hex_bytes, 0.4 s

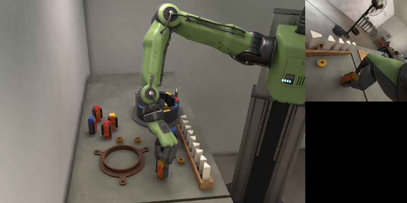R 45 648 719, -17 97 -18, 72 0 -69, 10, tips 15 30 125, 15 66 126, 6 44 74, -10 40 66. Base. Camera 725, 1 50 86, 100 -2 0

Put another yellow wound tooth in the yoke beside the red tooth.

800800800800800800FFF842A1E6F985E63E7018038007E18008007D8800800800
